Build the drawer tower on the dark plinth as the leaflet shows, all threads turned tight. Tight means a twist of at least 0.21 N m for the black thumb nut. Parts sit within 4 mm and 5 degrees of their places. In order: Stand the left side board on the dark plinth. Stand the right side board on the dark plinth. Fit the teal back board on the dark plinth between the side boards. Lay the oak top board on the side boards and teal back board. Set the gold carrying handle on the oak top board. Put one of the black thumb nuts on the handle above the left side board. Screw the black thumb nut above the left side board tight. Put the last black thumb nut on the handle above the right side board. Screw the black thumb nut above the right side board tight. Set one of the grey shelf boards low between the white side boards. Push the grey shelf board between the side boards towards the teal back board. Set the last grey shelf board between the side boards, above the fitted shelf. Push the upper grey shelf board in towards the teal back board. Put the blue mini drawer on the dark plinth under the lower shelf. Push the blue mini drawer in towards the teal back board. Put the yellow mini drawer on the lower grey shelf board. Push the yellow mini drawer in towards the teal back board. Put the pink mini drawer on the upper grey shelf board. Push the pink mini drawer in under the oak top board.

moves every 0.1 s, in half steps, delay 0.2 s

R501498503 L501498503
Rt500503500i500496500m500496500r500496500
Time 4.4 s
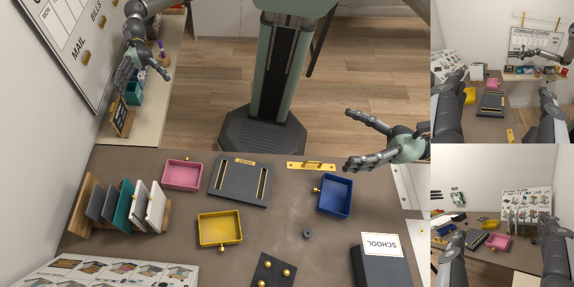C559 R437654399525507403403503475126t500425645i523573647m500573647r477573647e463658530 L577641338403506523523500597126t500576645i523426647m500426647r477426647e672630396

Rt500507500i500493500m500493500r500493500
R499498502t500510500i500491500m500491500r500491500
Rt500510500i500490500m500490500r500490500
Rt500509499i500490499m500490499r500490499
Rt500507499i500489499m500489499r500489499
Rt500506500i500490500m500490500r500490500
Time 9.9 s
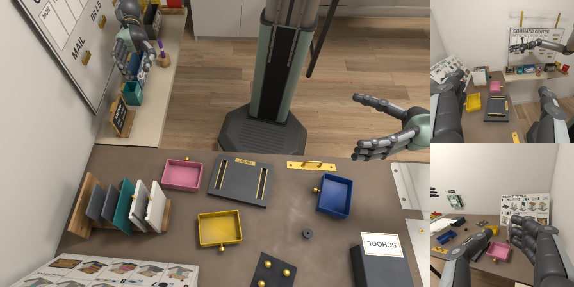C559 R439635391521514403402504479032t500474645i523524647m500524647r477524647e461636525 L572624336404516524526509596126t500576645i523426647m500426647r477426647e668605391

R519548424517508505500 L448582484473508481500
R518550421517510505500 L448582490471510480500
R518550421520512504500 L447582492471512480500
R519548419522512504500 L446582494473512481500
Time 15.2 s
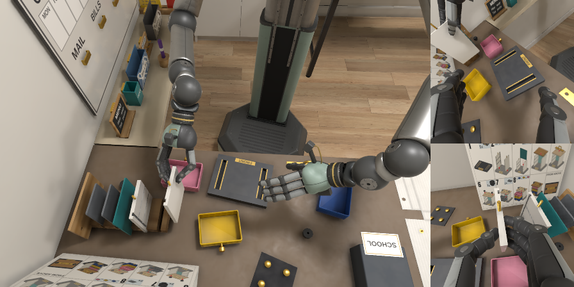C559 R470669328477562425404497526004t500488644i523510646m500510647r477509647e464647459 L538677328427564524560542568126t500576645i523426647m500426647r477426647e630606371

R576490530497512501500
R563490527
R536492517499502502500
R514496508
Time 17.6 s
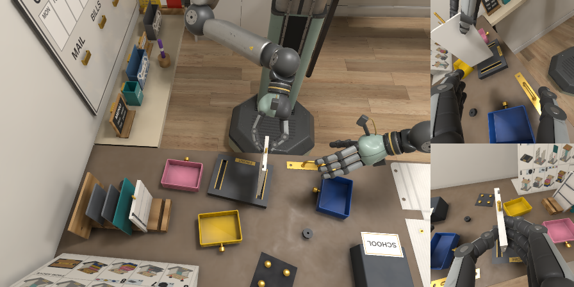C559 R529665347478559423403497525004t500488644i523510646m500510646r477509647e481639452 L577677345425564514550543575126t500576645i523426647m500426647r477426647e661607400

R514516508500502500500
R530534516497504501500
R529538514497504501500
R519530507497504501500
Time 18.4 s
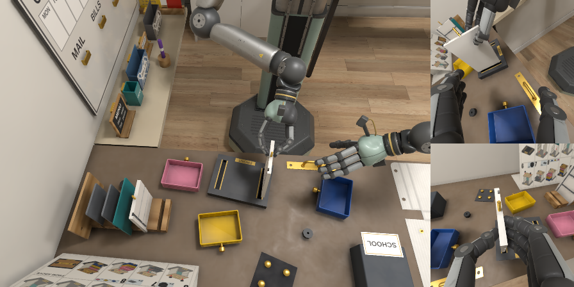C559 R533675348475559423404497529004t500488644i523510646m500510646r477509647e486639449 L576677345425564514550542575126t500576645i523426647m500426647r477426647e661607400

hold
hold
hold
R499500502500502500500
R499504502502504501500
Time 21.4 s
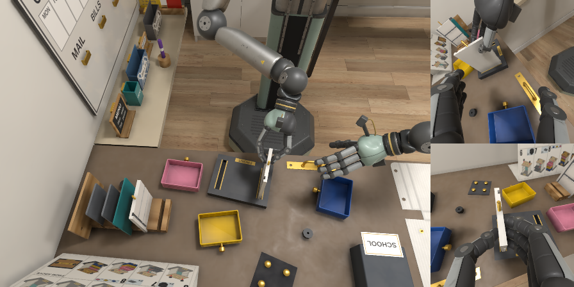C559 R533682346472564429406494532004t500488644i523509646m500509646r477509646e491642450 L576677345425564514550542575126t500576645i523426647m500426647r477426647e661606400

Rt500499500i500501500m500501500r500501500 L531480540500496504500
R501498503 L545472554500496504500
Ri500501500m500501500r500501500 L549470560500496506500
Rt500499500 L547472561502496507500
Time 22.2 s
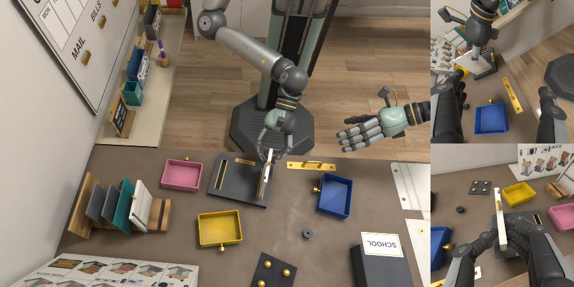C559 R534681348472564429406494532013t500483645i523514647m500514647r477514647e490641449 L592668364420559510543545578126t500576645i523426647m500426647r477426647e689609419

R509458542500498500500t500495500m500506500
R484462524503492499500
R460466504503486499500
R443470492501484498500e474544593
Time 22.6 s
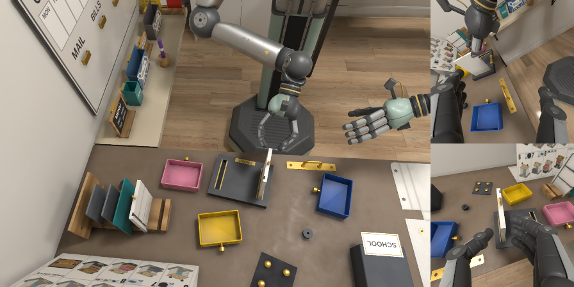C559 R536674355473564428405495531030t500475645i523523647m500523647r477524647e486635444 L594667367419558509541545579126t500576645i523426647m500426647r477426647e692608422

R435472485501482498500e488546603
R431480479499480497500e511546597
R431492473499478497500e536546579
R430500466498476499500e555540552
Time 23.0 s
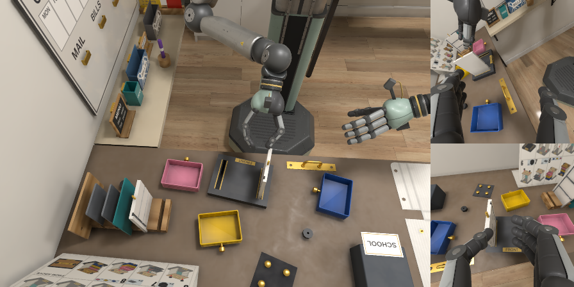C559 R521667351485566426401495517031t500475645i523524647m500524647r477524647e481645466 L594667367419558509542545579126t500576645i523426647m500426647r477426647e692608422

R424510457498474499500e557528518
R423514450499474497500e539508483
R427508452499478497500
R433498457498484499500
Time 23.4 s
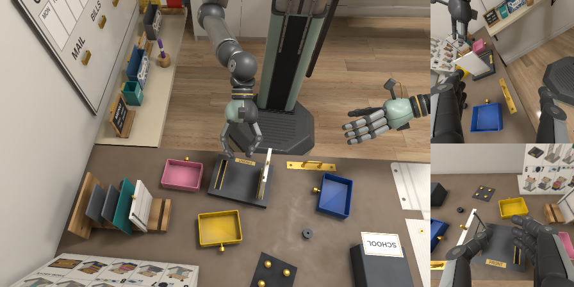C559 R506670342499566424400496498031t500475645i523524647m500524647r477524647e491651472 L594667367419558510542545579126t500576645i523426647m500426647r477426647e692608422

R444492467
R456488476500498500500
R477492489
R492494499
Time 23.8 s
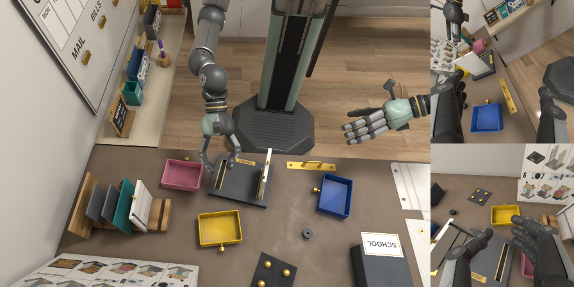C559 R494669334505565424400497491031t500475645i523524647m500524647r477524647e490648464 L593667366419558510542545579126t500576645i523426647m500426647r477426647e692608422

R499498504
hold
hold
B503501495
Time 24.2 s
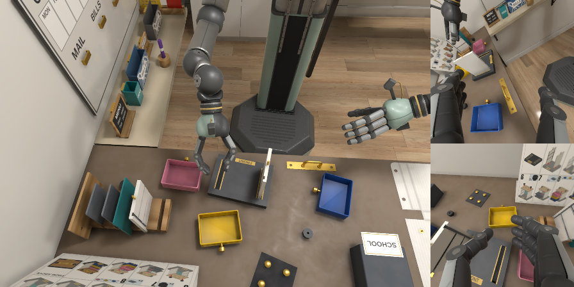C559 R493669333505565424400497491031t500475645i523524647m500524647r477524647e490648463 L594667367419558510542545579126t500576645i523426647m500426647r477426647e692608422

B511503482
B523505465
B533506450
B539507442
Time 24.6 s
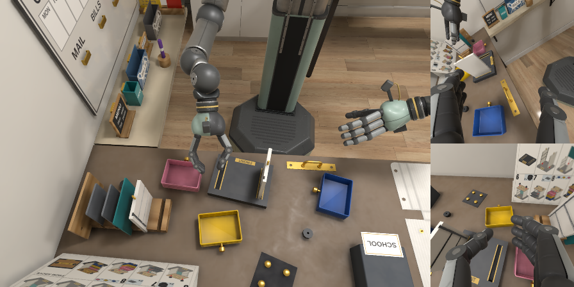C559 R484668334501565424400497496031t500475645i523524647m500524647r477524647e488647463 L587666362420558514546546576126t500576645i523426647m500426647r477426647e688608411

B539507440
B535506446
B527505458
L504492512497500501500 B516503474
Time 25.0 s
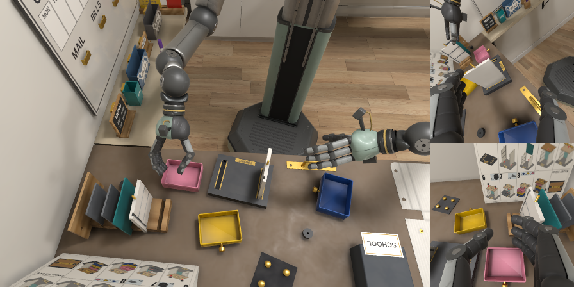C559 R456670334488566426401497514031t500475645i523524647m500524647r477524647e482648463 L561668344423558528559545568126t500576645i523426647m500426647r477426647e670608376

hold
L503496508
hold
hold
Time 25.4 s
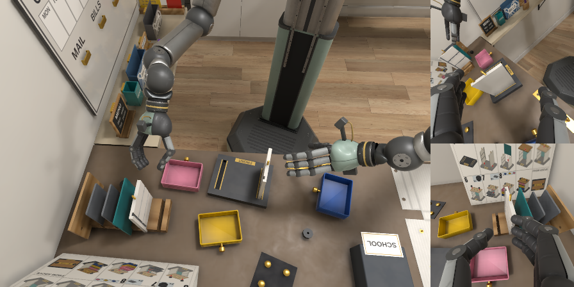C559 R449669337484565426402497518031t500475645i523524647m500524647r477524647e481648464 L555667342425558531561546564126t500576645i523426647m500426647r477426647e665608369

hold
hold
hold
hold
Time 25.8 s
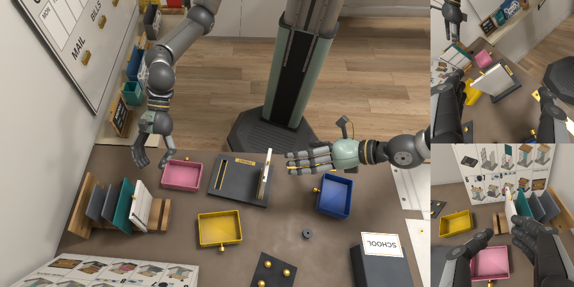C559 R448669337484565426402497518031t500475645i523524647m500524647r477524647e481648463 L555667342425558531561545565126t500576645i523426647m500426647r477426647e665608368

hold
hold
R477510493498494499500
R455522482497490501500
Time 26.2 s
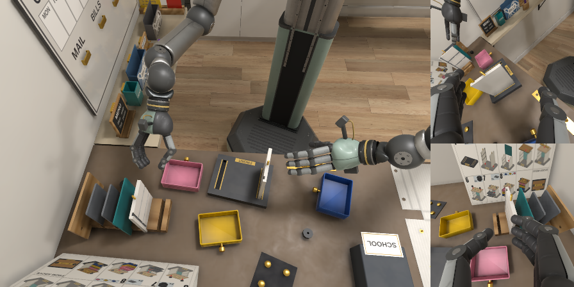C559 R449669337484565426402497518031t500475645i523524647m500524647r477524647e481648463 L555667342424558531561546564126t500576645i523426647m500426647r477426647e665608368

R458524477497492501500
R473520481498496499500
R489510489498498499500
hold
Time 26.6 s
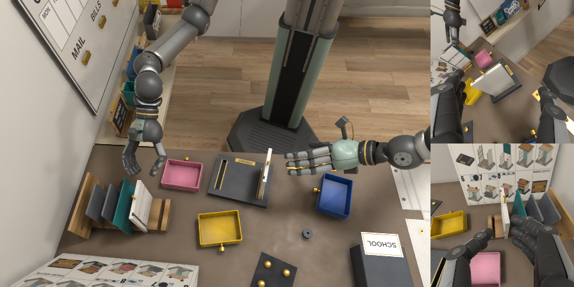C559 R441674332488564424401497513031t500475645i523524647m500524647r477524647e477644459 L554667342425558531561545565126t500576645i523426647m500426647r477426647e665608368

hold
hold
hold
hold
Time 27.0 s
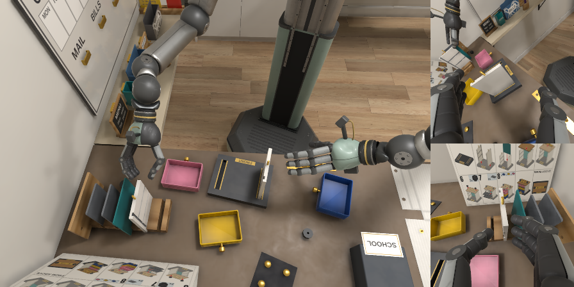C559 R441674332489564424401497512031t500475645i523524647m500524647r477524647e477644458 L555667342424558531561546565126t500576645i523426647m500426647r477426647e665608369

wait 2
R495508490500498500500t500504500i500496500m500496500r500496500
R492520477500496500500t500505500i500495500m500495500r500494500
R491526468t500505500i500495500m500495500
R489526468t500505500i500495500m500495500r500494500
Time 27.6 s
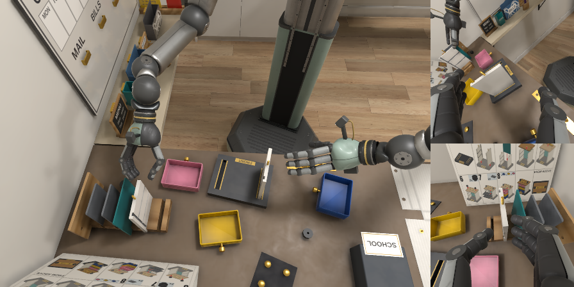C559 R440675331489564424401497512030t500475645i523523647m500523647r477524647e477643457 L555667342424558531561546564126t500576645i523426647m500426647r477426647e665608368

R492520476t500505500i500495500m500495500r500494500
R495514485t500505500i500495500m500495500r500494500
R498506493t500505500i500495500m500494500r500494500
Rt500505500i500495500m500494500r500494500
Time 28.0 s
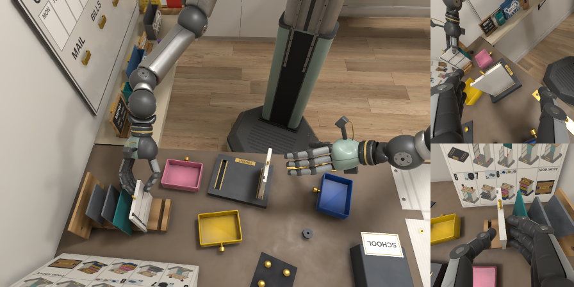C559 R438681324490564424401497511018t500481645i523517647m500517647r477516647e476640451 L555667342425558531561546565126t500576645i523426647m500426647r477426647e665608368

R499498502t500505500i500495500m500494500r500494500
Rt500502500i500495500m500494500r500498500
Rt500499500i500494500m500499500r500499499
Rt500506498i500498499m500497498r500495498
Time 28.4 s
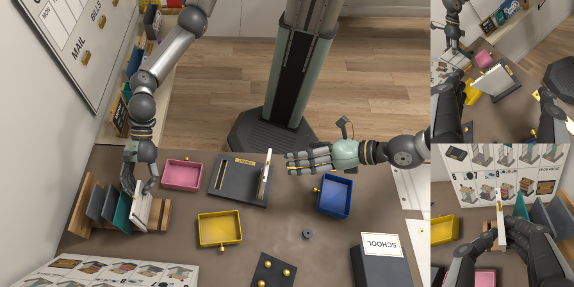C559 R438682323490564424401497511007t500486645i523511647m500511647r477511648e476640449 L555667342424558531561546565126t500576645i523426647m500426647r477426647e665608369

Rt500516493i500494497m500492496r500491496
Rt500525488i500490495m500488495r500487495
Rt500526486i500488494m500487494r500486494
Rm500486494r500485494
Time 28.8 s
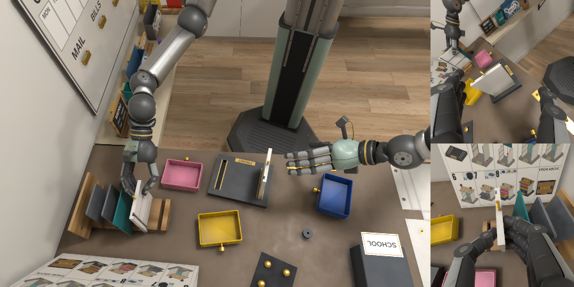C559 R438682323490564424401497511005t500487645i523509647m500509647r477509647e476640449 L555667342424558531561546565126t500576645i523426647m500426647r477426647e665608369

hold
Rt500524487
R501494503
R501478503
R503460503
R515452506
R534456511498502499500
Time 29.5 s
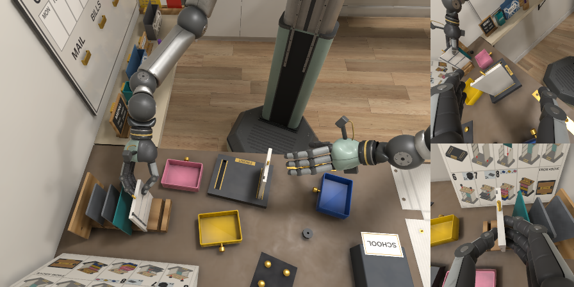C559 R438680323490564424401497511004t500487645i523509646m500509647r477509647e476640450 L555667342425558531561546565126t500576645i523426647m500426647r477426647e665608369

R559462519497506501500e522524526
R581470523497506501500e531530536
R595472527497506501500e537532536
R600474531496508500500e538530539
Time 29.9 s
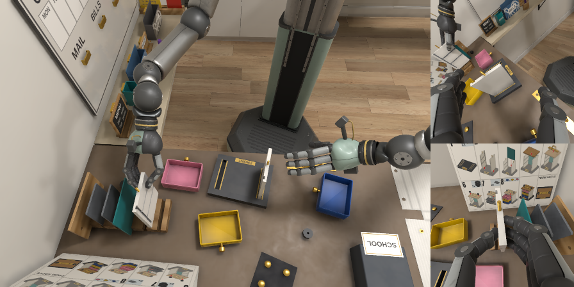C559 R447671325487563424401497514004t500487645i523509646m500509647r477509647e480645455 L555667342425558531561546565126t500576645i523426647m500426647r477426647e665608369

R599480537496510500500e532526545
R596488544498510499500e522522547
R591498553497508501500e507516552
R586508560496508500500e492508557
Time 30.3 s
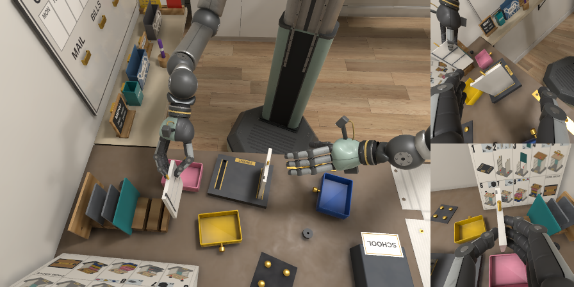C559 R469666332482562423402497520004t500487645i523509646m500509647r477509647e487651466 L555667342424558531561546565126t500576645i523426647m500426647r477426647e665608368

R579518566496508500500
R571522566497506501500
R560524560498506499500
R552524555498506499500e486496520
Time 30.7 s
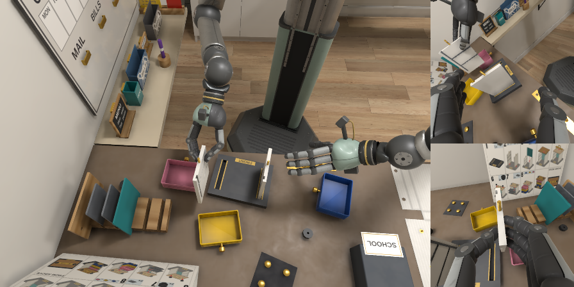C559 R488669345478560423403497525004t500487645i523509646m500509647r477509647e485652478 L555667342424558531561546565126t500576645i523426647m500426647r477426647e665608368

R538520545497506501500
R525516534
R514506518
hold
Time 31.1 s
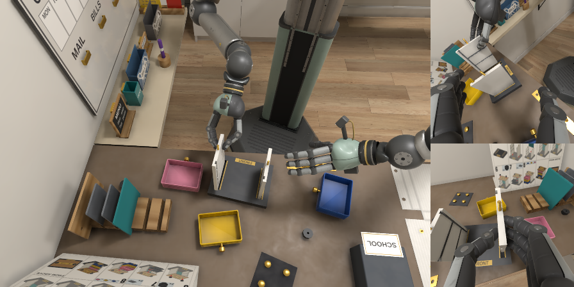C559 R497674355475559423404497529004t500487645i523510646m500509647r477509647e482651482 L555667342424558531561546565126t500576645i523426647m500426647r477426647e665608368

R499498502
hold
hold
hold
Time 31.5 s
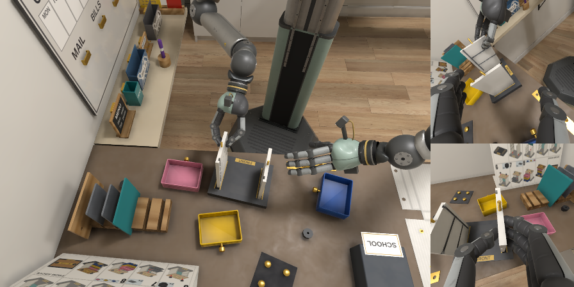C559 R499675357474559423404497529004t500487645i523510646m500509647r477509647e483651482 L555667342424558531561546565126t500576645i523426647m500426647r477426647e665608368

hold
R499500502500502500500
R497504501499502502500
R497508501499502504500
R497508501
R499508502499500502500
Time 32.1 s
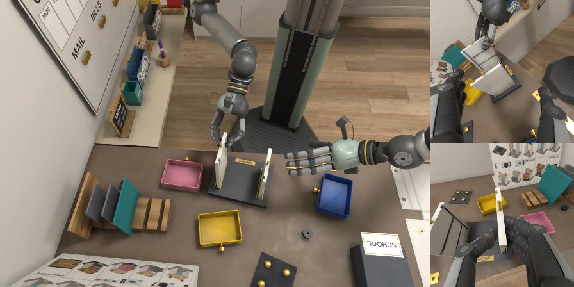C559 R499676357473559424405496530004t500487645i523510646m500509647r477509647e483652482 L555667342424558531561546565126t500576645i523426647m500426647r477426647e665608368

R499510504
R500508504
R500504506503502499500
R500502504505500498500
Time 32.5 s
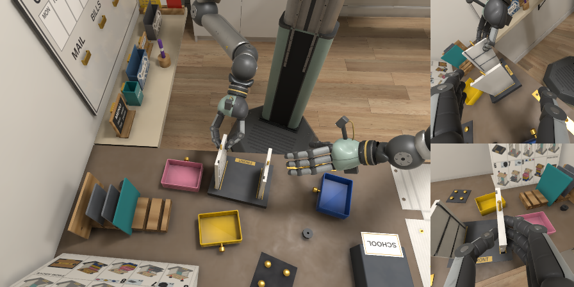C559 R499678357472558423405495531004t500487645i523510646m500509647r477509647e484652482 L555667342424558531561546565126t500576645i523426647m500426647r477426647e665608368

R499500497507500498500
R497500492509500499500
R497502492507500498500
R499504497i500487494r500486494
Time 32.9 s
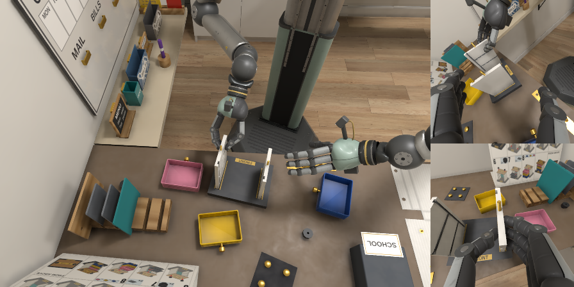C559 R498679356473562426405494531004t500487645i523510646m500509647r477509647e485652480 L555667342424558531561546565126t500576645i523426647m500426647r477426647e665608368

R499508502e498498499
R500510504
R499508502
R499510502
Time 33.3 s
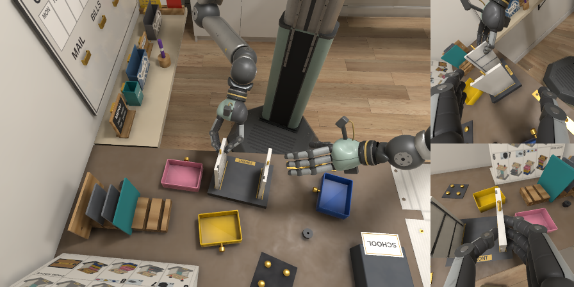C559 R498681355473564428405494531004t500487645i523509646m500509647r477509647e485652479 L555667342424558531561546565126t500576645i523426647m500426647r477426647e665608368

R499508502
R499498502
hold
R499498502
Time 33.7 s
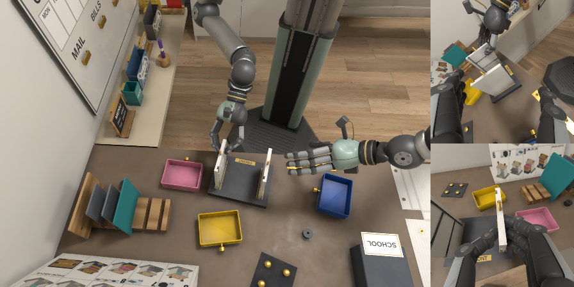C559 R498682355473563428405494531004t500488645i523509646m500509647r477509647e485652480 L555667342424558531561546565126t500576645i523426647m500426647r477426647e665608368

hold
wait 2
Rt500522489i500488495m500488495r500487495
Rt500510496i500494498m500494498r500494498
Rt500499500i500501500m500500501r500499500
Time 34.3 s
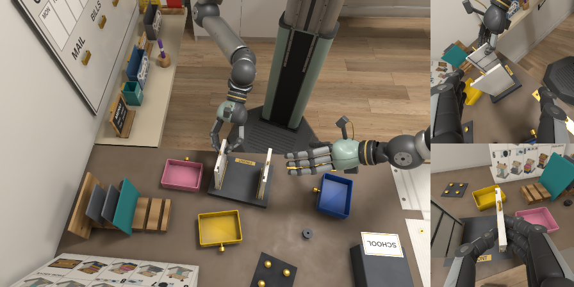C559 R498682355473564428405494531007t500486645i523511647m500510648r477510648e485652480 L555667342424558531561546565126t500576645i523426647m500426647r477426647e665608368

Rm500501500r500501500
hold
Rt500500499i500501499m500501499r500501499
Rt500499499i500502499m500502499r500502499
Rt500495500i500506500m500507500r500507500
Rt500490500i500509501m500509500r500510500
Ri500508500m500508500r500509500
Rt500495500i500505500m500505500
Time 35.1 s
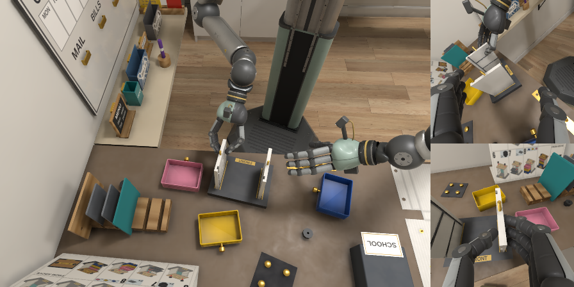C559 R498682355473564428405494531017t500481645i523516647m500516647r477516647e485652480 L555667342424558531561546565126t500576645i523426647m500426647r477426647e665608368

Rt500499500
hold
hold
hold
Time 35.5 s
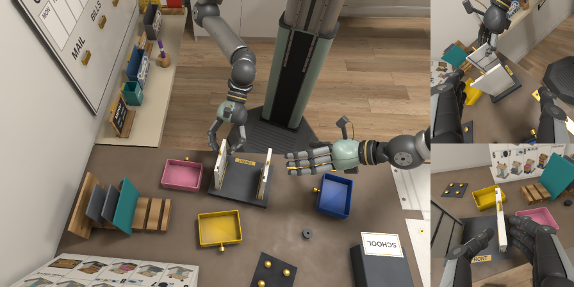C559 R498682355473564428405494531027t500477645i523521647m500521647r477522647e485652480 L555667342424558531561546565126t500576645i523426647m500426647r477426647e665608368

hold
R499496502
R504488512
R509480527
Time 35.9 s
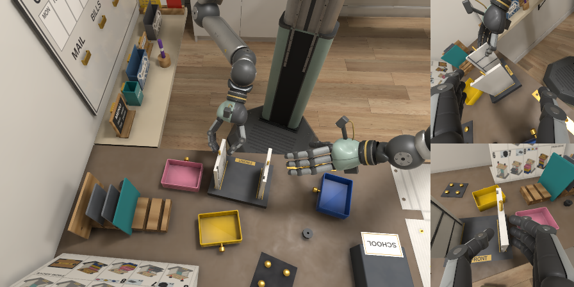C559 R498682355473564428405494531026t500477645i523521647m500521647r477522647e485652480 L555667342424558531561546565126t500576645i523426647m500426647r477426647e665608368

R512470539
R514460546
R492468546e472488517
R463488539e466486543
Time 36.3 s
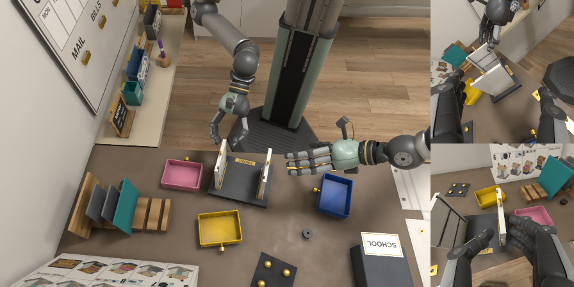C559 R500677361473564428405494530026t500477645i523521647m500521647r477522647e484651481 L555667342424558531561546565126t500576645i523426647m500426647r477426647e665608368

R439500536e469484563
R428500536e473480573
R432498531e479480565
R442498527e484482552
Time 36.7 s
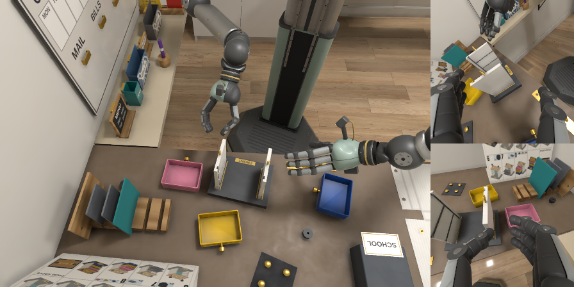C559 R491674369473564428405494531026t500477645i523521647m500521647r477522647e477648490 L555667342424558531561546565126t500576645i523426647m500426647r477426647e665608368

R465498518
hold
hold
hold
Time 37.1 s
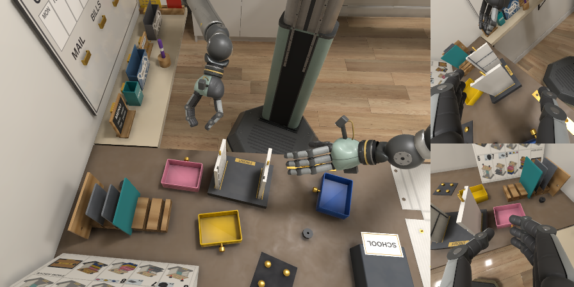C559 R481674374473563428405494530026t500477645i523521647m500521647r477522647e473644502 L555667342424558531561546565126t500576645i523426647m500426647r477426647e665608368

hold
R499498504
R499488504e501490498 L501486503e496490499
R501472503e501474496 L501470503e496472499
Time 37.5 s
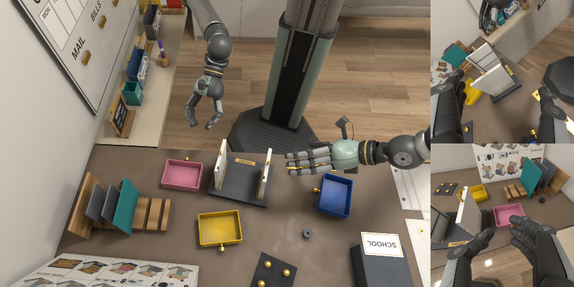C559 R481674374473563428405494530026t500477645i523521647m500521647r477522647e473644502 L555667342424558531561546565126t500576645i523426647m500426647r477426647e665608368

R501456503e501462496 L499456502e496460499
R501448503e501460496 L499448504e499456497
R501450503e501460496 L499450504e499458497
R499458502e501462496 L501458503e496460499
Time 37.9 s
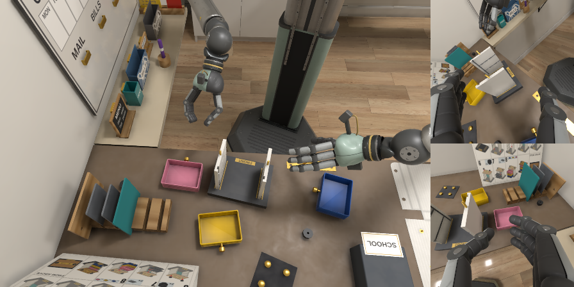C559 R481667374473563428405494530026t500477645i523521647m500521647r477522647e473639502 L555660342424558531561546565126t500576645i523426647m500426647r477426647e665603368

R499460502e501460496 L499460502e496462499
R501470503e501462498 L499468502e494464500
R501484503e501474498 Le494478500
hold
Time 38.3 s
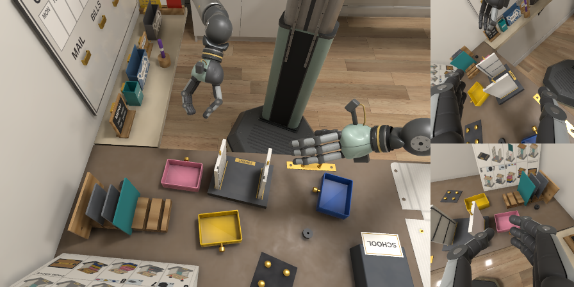C559 R481657374473564428405494530026t500477645i523521647m500521647r477522647e473628502 L555650342424558531561546565126t500576645i523426647m500426647r477426647e665592368

hold
hold
hold
L501496503
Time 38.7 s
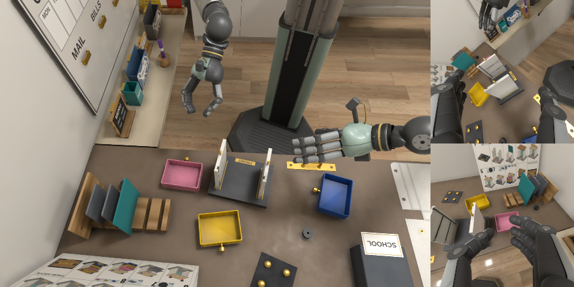C559 R481657374473564428405494530026t500477645i523521647m500521647r477522647e473627502 L555650342424558531561546565126t500576645i523426647m500426647r477426647e665591368

B504497507
B511491520
B519485536
B526480549
B532476559
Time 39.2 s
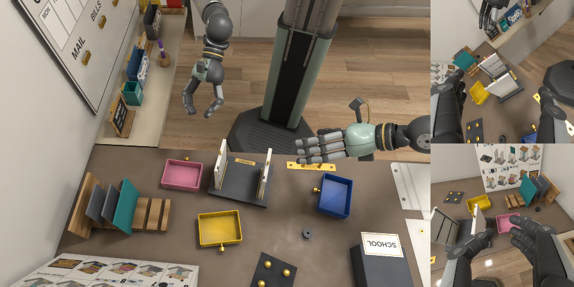C559 R483656369476563426404494526026t500477645i523521647m500521647r477522647e467627493 L558649340423558528559546567126t500576645i523426647m500426647r477426647e666591371

B537473566
B539471570
B539472570
B536474566
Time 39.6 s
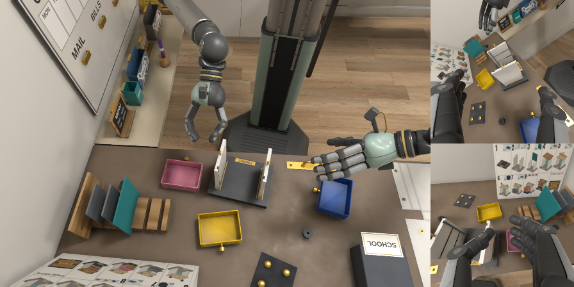C559 R487657343490563423401494508026t500477645i523521647m500521647r477522647e449627462 L566650329420558513545546577126t500576645i523426647m500426647r477426647e668591381

B532476560
B526480550
B520485537
B512491522
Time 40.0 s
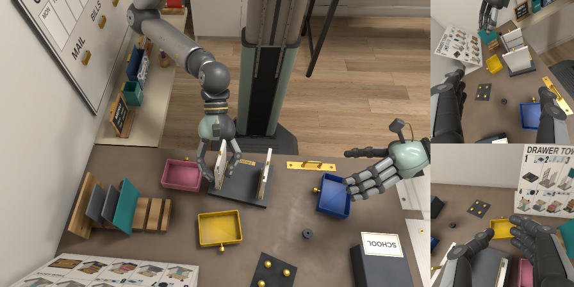C559 R498657319505564423401494489026t500477645i523521647m500521647r477522647e438627430 L578650319419558498530545584126t500576645i523426647m500426647r477426647e668591390

hold
hold
R474498507503504499500 L498496532501498503500 B500500500
R442502505505508498500 L494498558504496506500
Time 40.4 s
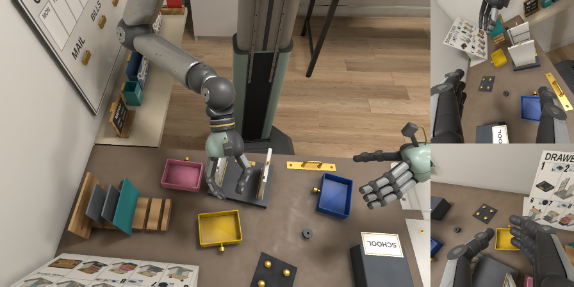C559 R502657312509564423402494483026t500477645i523521647m500521647r477522647e436627423 L582650317419558493525545586126t500576645i523426647m500426647r477426647e668591392

R421506505508510497500e476484534 L488500573506496507500
R410508510508512497500e475482537 L485498582507494509500
R405508518508512497500e473478541 L486496591510492513500
R404506525508510497500e472476538 L486496596513492516500
